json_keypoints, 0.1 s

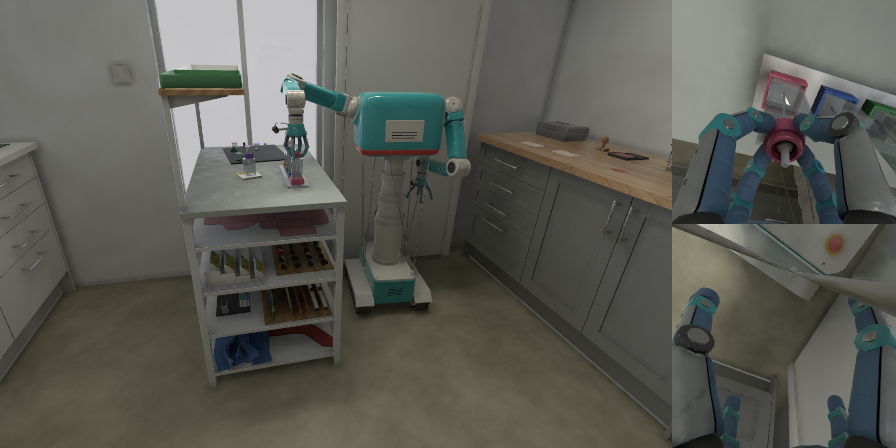R 130 -214 580, -1 0 -100, 98 -21 -1, 126, tips 0 -73 123, 72 0 123, 0 72 123, -72 0 123. L -392 534 982, 0 0 -100, 36 93 0, 26, tips 0 19 122, 19 0 122, 0 -21 122, -21 0 122. Base. Camera -1876 575 1356, 90 -13 -42, -13 -99 2
{"right": {"points": [131.2, -214.0, 699.5, 58.9, -199.0, 580.1, 201.8, -229.6, 579.0], "thumb": [0.0, -72.6, 123.2], "index": [72.4, 0.0, 123.3], "middle": [0.0, 72.4, 123.3], "ring": [-72.4, 0.0, 123.3]}, "left": {"points": [-391.6, 533.4, 1101.7, -383.2, 555.3, 981.7, -400.0, 512.4, 981.6], "thumb": [0.0, 19.0, 122.5], "index": [19.0, 0.0, 121.6], "middle": [0.0, -20.5, 122.2], "ring": [-20.7, 0.0, 121.8]}, "base": [0.0, 0.0, 0.000]}

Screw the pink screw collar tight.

{"right": {"points": [131.3, -214.1, 699.5, 59.0, -199.1, 580.0, 201.8, -229.7, 578.9]}, "left": {"points": [-391.7, 532.7, 1101.6, -386.0, 547.9, 981.6, -397.5, 518.5, 981.5], "thumb": [0.0, 14.0, 120.5], "index": [13.0, 0.0, 119.6], "middle": [0.0, -13.5, 119.2], "ring": [-13.7, 0.0, 119.8]}}
